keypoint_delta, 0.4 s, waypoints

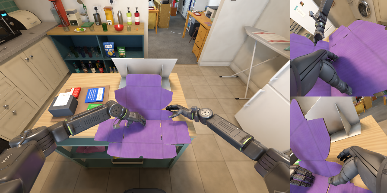R 145 579 406, -92 36 -12, -5 20 98, 60, tips 13 3 104, 18 75 105, 4 76 106, -10 76 102, -23 77 91. L -54 620 341, 2 100 1, -99 2 -14, 81, tips 13 11 103, 18 -89 104, 4 -89 105, -11 -90 103, -23 -86 87. Base. Head 0 47. Camera 1493, 0 73 68, 100 0 0

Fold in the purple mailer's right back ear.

R485491473523571534535542528t500500500i500500500r500500500l500500500 L501505501496499498496503499t501500501i500500500m497498501r500500500l499498499 B500500500
